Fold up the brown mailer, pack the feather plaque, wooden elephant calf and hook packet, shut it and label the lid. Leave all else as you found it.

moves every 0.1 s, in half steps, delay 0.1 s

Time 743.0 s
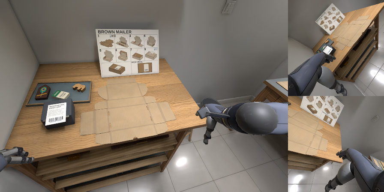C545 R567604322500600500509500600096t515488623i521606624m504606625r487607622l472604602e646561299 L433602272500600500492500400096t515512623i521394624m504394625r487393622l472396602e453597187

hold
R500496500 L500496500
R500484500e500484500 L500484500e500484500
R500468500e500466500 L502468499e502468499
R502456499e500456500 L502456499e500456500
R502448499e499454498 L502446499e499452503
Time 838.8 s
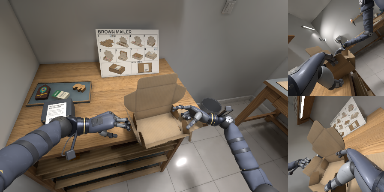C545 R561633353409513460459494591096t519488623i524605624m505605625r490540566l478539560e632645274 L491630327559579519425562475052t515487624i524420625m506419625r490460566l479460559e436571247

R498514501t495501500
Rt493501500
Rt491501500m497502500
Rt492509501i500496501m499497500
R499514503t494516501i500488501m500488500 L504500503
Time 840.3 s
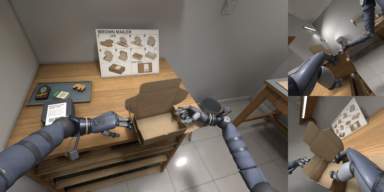C545 R561635354410514458457494590027t517527625i524566625m507572626r490540566l478539560e631645275 L494630328560577520427564475052t515487624i524420625m506420625r490460566l479460559e436572247

R498508501500500500500m499493499 L507498501
Rt499504499m499498499 L507500501
R498508501500498500500t499508498i499496499m499495498r500500498l500500498 L505500502501500497500
Rt500512497i499494499m499494498r500500497l501500497 L505500502
R498508501500498500500 L505500502
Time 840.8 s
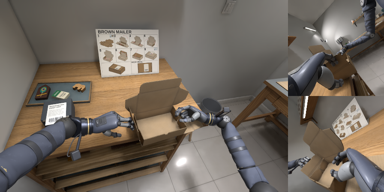C545 R561635354410514458457492590016t517533624i523562625m507565625r490540565l478539559e631645276 L495629328561576521428565475052t515487624i524420625m506420625r490460566l479460559e436571248

R498510501503498501500r500500497l501501497 L505500502500498500500
R498510501t499500500i500501500r500500497 L507500501
R498510501500500500500t498497501i500502500m499498500l500500498 L504500500501500497500
R499510503501498502500t498495501i501503500m499499500r500501497l500500498 L504500500501500497500
R497512504503498501500t498494502m499500501r499501499l500501499 L505500502
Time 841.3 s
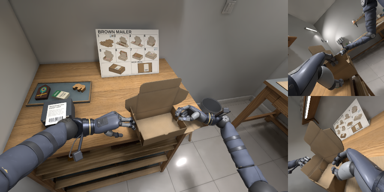C545 R560635355411514457456489589007t517539622i523560624m507562624r491540560l479540554e629645277 L497629328562575522429566475052t515487624i524420625m506420625r490460566l479460559e436572247

Ri500502501l500501500 L506500504
R498512501503498501500t497495502r500500502l500500502 L506500504499500498500
R496514502504498503500t497495501r500500502 L505500502
R496516502504498500500i500501500r500500503l500499502 L505500502502500499500
R498516501506498499500t497495501 L505500502502500499500
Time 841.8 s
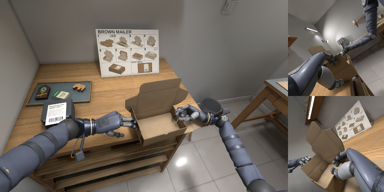C545 R560636355411515457455483588009t519537623i523562625m507561624r490541562l478540556e628644278 L498629328563575522430567475052t515487624i524420625m506420625r490460566l479460559e436572248

R497516504504498498500t496494501m500502501r500500502l501500502
R498516505503498496500 Lm501500499
R498514505504498498500r500500501
R497514504504498498500
Rr500500501 Lm500499500
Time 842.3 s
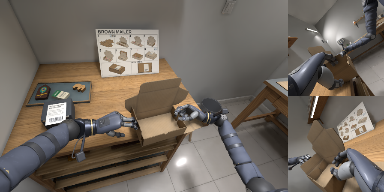C545 R560636356412518456453479586011t520536623i523563625m507561625r490541564l479540558e627643280 L499629328563574523430567475052t515487624i524420625m507420624r490460566l479460559e436573248

Lm499499501
Rm499502500
hold
Rl500499501
hold
L500502504
L499502507
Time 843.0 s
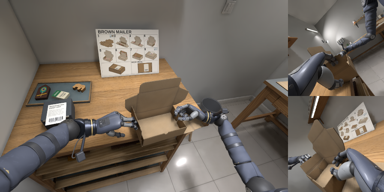C545 R560636356412518456453479586011t520536623i523563625m507561624r490541565l479539559e628643280 L499629328563574523430567475052t515487624i524420625m506420625r490460566l479460559e436573248

hold
hold
hold
L517502507499500498500
L536504514501498497500
L544504516501498497500
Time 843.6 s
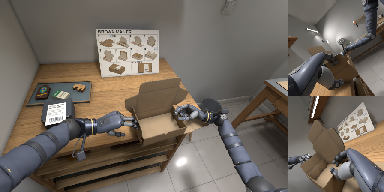C545 R560636356412518456453479586011t520536623i523563625m507561624r490541565l479539559e628643280 L500629329563574523430567475052t515487624i524420625m506420625r490460566l479460559e437573249

L541504515501500497500
L538508515
L537516515498500501500
L536522514496500506500
L531524514495500513500i500498501m501498501
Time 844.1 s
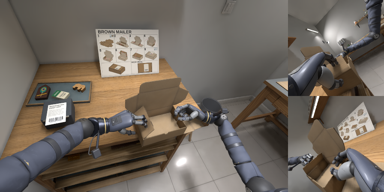C545 R559636356412518456453479586011t520536623i523563625m507561625r490541565l479539559e627643280 L511631333564573523432569475051t515487624i524421625m506421625r490460566l479460559e440576254

L526524512490500529500m501497501
L520522508485500538500
L512514505491500527500i500501500
L504508503496500511500
L499506503t500499500
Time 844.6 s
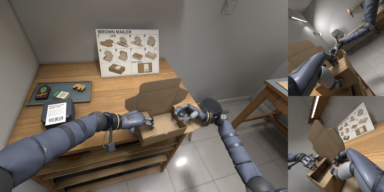C545 R560636356412518456453479586011t520536623i523563625m507561625r490541565l479539559e627643280 L516636334546587517418549470054t515488624i524419626m507419625r490460566l479460559e445567261

Lt500498500
Li500501499m499500500
Lt500499500i500504499
L501508502497500508500i500505500
L502512504493500517500i500500501m500501500
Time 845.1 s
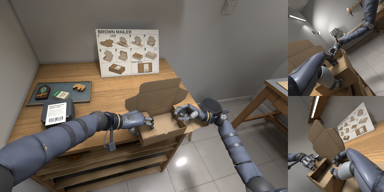C545 R560636356412518456453479586011t520536623i523563625m507561625r490541565l479539559e627643280 L516636334545588516417548470053t515487624i524421625m506418625r490460566l479460559e445566261

L504516503488500526500t500492500i500503500m500504500r500500499
L504520504487500533500r500500498l500500499e535452530
L504520504487500537500m500503499l500500498e540454532
L504516503488500535500t500494499i500504500m500504499e545454532
L501514502489500528500t500494499i500504500m500504500r500500499e538462523
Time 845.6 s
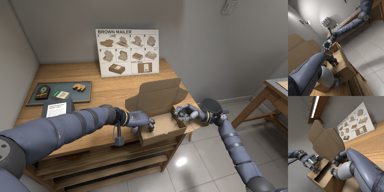C545 R560636356412518456453479586011t520536623i523563625m507562625r490541565l479539559e627643280 L516640334519598507408520467044t515481624i524423625m506422625r490460564l479460558e455553269

L499510503493500521500i500504500e528474515
L496506502t501495500i500504500m500503500
L496504500i500504500m500503500
L493504499t500496500i499504500m500503500
L493504499t500496499i499506499m500504499e488512495
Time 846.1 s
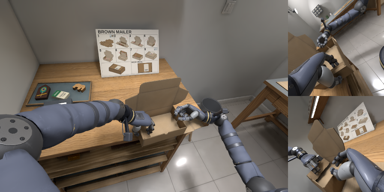C545 R560636356412518456453479586012t521536623i523563625m507562625r490541565l479539559e627643280 L515641334507600503406507466035t515477624i524427625m506426625r490460564l479460557e458550271

L493502499500500496500t500496499i499507499m500504499e478520486
L491502500504500489500m500504499e468532480
L488500499505500484500i500505499e461544475
L486502498505500479500t500497500i500505499
L488502499508500476500t500497500i500504500
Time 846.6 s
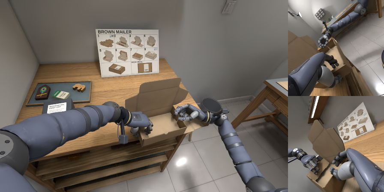C545 R560636356412518456453479586012t521535623i523563625m507561625r490541565l479539559e628643280 L513641333516599506407517466028t515473623i523429625m506429624r490460564l479460557e449559265

L489502501509500473500m500503500
L489502501508500476500t500497500i500505499
L491504500507500479500t500496499i500506498m500505499
L494502501505500487500t500495499i499507499m500506499r500499499l500500499
Lt501494499i499507499
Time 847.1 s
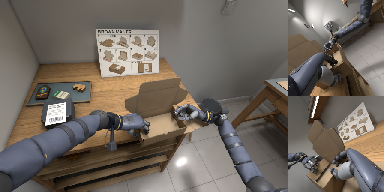C545 R560636356412518456453479586012t521535623i523563625m507561625r490541565l479539559e628643280 L512641333536592513413538469024t515469623i524430625m506430625r490460563l479460557e443572258

Lt501494499i499508499m500506499
Lt501493498i499509498m500507498r500500499
Lt501491498i499509498m500507498l501500499
Lt501490497m500507498r500500499
Lt501489497i499508498m499507498r500500499
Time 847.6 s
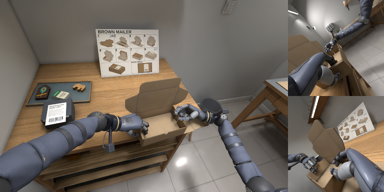C545 R560636356412518456453479586012t521535623i523563625m507561625r490541565l479539559e627643280 L512641333536592513413539469017t515466623i523435625m506434625r490459562l478460556e443572258

Lt501489497i499508498m499507498
Lt501489497i499508498r500500499l500499499
Lt502488496i500507498m500506498
L503500505499500503500t501491497i500505499m500504499
L510498506495500513500t500498499i500501500m500501500l500501500
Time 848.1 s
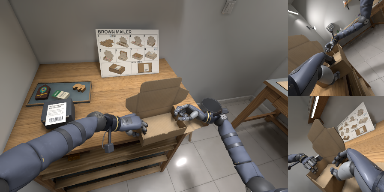C545 R560636356412518456453479586012t521535623i523563625m507561625r490541565l479539559e627643280 L511641333536592513413539469008t515462622i523440624m506439624r490459561l479460555e443572258

L517496507492500524500t500501500i499498500m500498500r500500501l500501501
L518498509489500528500t500502500i499496500m500496500
L515502508488500530500t500501500i500496500m500496500
L512504507489500528500i500497500m500497500
L512506505493500521500t500496498
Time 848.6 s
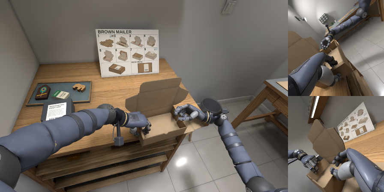C545 R560636356412518456453479586012t521535623i523563625m507561625r490541565l479539559e627643280 L514641334514599505407515466021t515471624i523435625m506435624r490459562l478460556e452556267

L506504504495500513500t500494498m500499500
L504502503t500492498
Lt500491498
Lt500490497
Lt501491498i500502500m500502500r500501504l501500504
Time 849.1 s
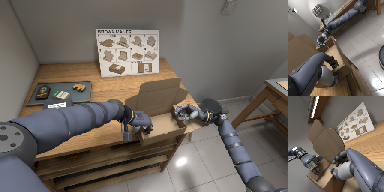C545 R560636356412518456453479586012t521535623i523563625m507561625r490541565l479539559e627643280 L514641334506600502406507466023t515472624i523434625m506433624r490459562l478460556e456553269

Lt502478493i499510497m500509497r500500502l501500502
L501502502499500498500t504465485i498517494m499516493r500499498l501499499
L498502501500500496500t504463483i498517494m499516493r500500497
L496500502503500492500t504468484i499514495m500513495r500500497l500500498
L494500501505500487500r500500497l500500498
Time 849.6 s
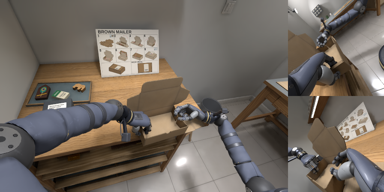C545 R560636356412518456453479586012t521535623i523563625m507562625r490541565l479539559e627643280 L513641334507600503406508466004t516462622i522443622m505443621r490458562l479460556e455553269

L493500499506500481500t503470484i499514495m500512495l500500498
L490502498507500474500t503469484i498516494m498515494r500499497l500499498
L489502496509500469500i497517493m498516493l500499498
L489504496510500471500i496518493m499517492r500499498l500499498
L490502498507498479500
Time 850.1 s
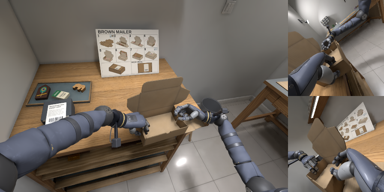C545 R560636356412518456453479586012t521536623i523563625m507562625r490541565l479539559e627643280 L513641333527596510410529468003t517459622i524441624m505441624r490458558l478459553e446566262

L494500501503498487500t502472485i497520491m497519490r499499498l500499498
hold
hold
hold
hold
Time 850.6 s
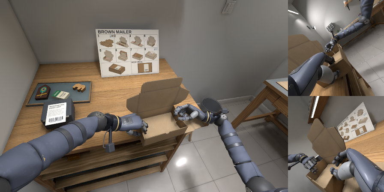C545 R560636356412518456453479586012t521536623i523563625m507562625r490541565l479539559e627643280 L512641333536592513413539468003t517459622i522440625m508440625r489457556l478458551e443572258

R499486498t494495501i500501500m500501501 L504502503495500516500t501475487i498517493m497516491
R499460498t494490501i501505500m500506501 L508504503489500532500t500481492i499513495m498513493
R504452500502500499500t498484501i501512501m500513501r500500501 L511504504488502535500t500485494i500511496m499511494
R514462502504500494500t500483500i500516500m500516500l500500501 L507510501489500532500t500488495i500510496m500510495
R529474504510500484500t500487500 L504518500493500521500t499488495i499508497m499508496
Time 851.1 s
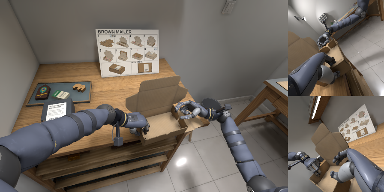C545 R560629356412520456452479585033t515523625i524571626m507571626r490541565l479539559e629643281 L512642334516598506407517466004t516461623i523442624m507442623r489457556l478458551e448561264

R546484507517502471500 L501528497t499490496i499506498m499506498
R558490509523502460500 L498536496t499490497i499504499m499504499
R562492508526500454500 L496542497t501489497m500503500
R551496504527500451500 L498550496i499504499
R538500501527502451500 L496556497t501489496i499503499
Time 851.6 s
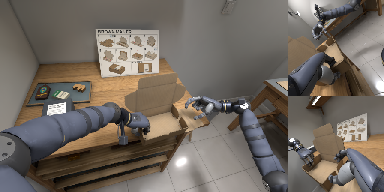C545 R576626357428560467445480581052t515513625i523580625m507580626r490541566l479539560e646634286 L513643334510599507407511466005t516463623i523443624m506443623r489457555l478458550e453557268

R529502499527502451500 L496556496m500502499
R521504498527500451500 L496552496
R519506497527500451500 L496538496
R521506497527502451500 L496526496
R521506497527502451500 L497514495t500489497
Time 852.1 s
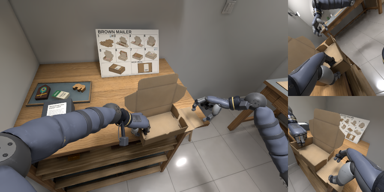C545 R585627356464593489439485577052t515513625i523580625m507580626r490541566l479539560e658627287 L513644334509599507406511467005t516463623i523443624m506443623r489457554l478458550e453557268

R520504495524502455500 L498506496
R512502496515500472500 L498504496t501490497
R504500498 Lt501489497i500504499m500504499
Li500505499
R500500500500500500500
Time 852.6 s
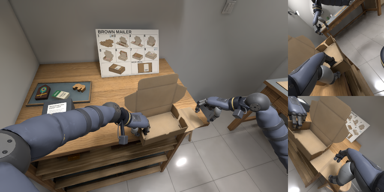C545 R589628355485599501436489576052t515513625i523580625m507580626r490541566l479539560e661623289 L512643334509599505406510466005t515462623i523442625m507442624r489457555l478458550e453556268

hold
R500502496
R503512479504504503500 L496506496497502499500
R505524460508510507500 L492506493497504499500
R509528451509512509500e524530430 L487506491499506498500t502489496i499506498m499505498
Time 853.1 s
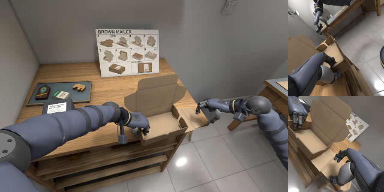C545 R590631351483598505439485578052t515513625i523580625m507580626r490541566l479539560e664625283 L512643333509600504406510468005t515462624i523442625m507442624r489457555l478458550e452556267

R509526451508510507500 L485506492499508498500
R507526452508510507500 L486506494497508499500
R507526454508510507500 L488506495497506499500
R504516471504506504500 L493506495
hold
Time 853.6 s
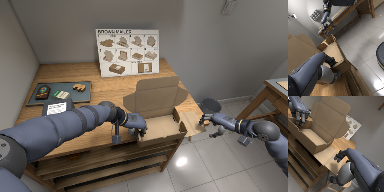C545 R592637339477596514448476582052t515513625i523580625m507580626r490541566l479539560e669631265 L509643332509599504404510473005t515462624i523442625m506442624r489457556l478458550e451557266

hold
hold
hold
hold
Re514486502
Re537460511
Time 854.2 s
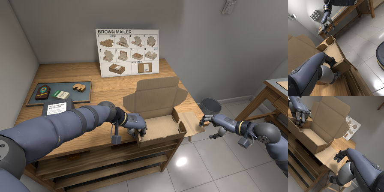C545 R592637340477596514448476582052t515513625i523580625m507580626r490541566l479539560e670630265 L509643332510599503404510473005t516462624i523442625m506442624r489457555l478458550e451557266

Re552440519
Re551434522
Re544434521
Re537434520
Re532436520
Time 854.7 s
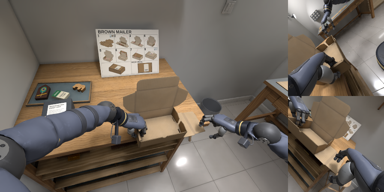C545 R592637340477596514448476582052t515513625i523580625m507580626r490541566l479539560e682612271 L509643332509599503404510473005t516462624i523442625m506442624r489457555l478458550e451557266

Re527442518
Re520444519
Re516446519
R500500500e513454513 Lt502490497i499505498
R506514486504504504500e518464491 Lt501495499i500502499m500502499
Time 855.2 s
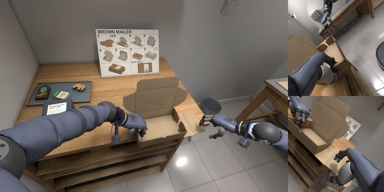C545 R592637340477596514448476582052t515513625i523580625m507580626r490541566l479539560e687600276 L509643332509599504404510473005t516462624i523442625m506442624r489457555l478458550e451557266

R514530464511508508500e524470468 Lt500501500i500499500m500499500
R515534457511508508500e524484459 Lt500502500i500498500m500498500
R511530463510508506500e515498466 Lt500503500i500497500m500497500
R507530474512508505500 Lt500504500i500496500m500496500
R504528480511508504500 Lt500510500i500491500m500490500r500501502l500501501
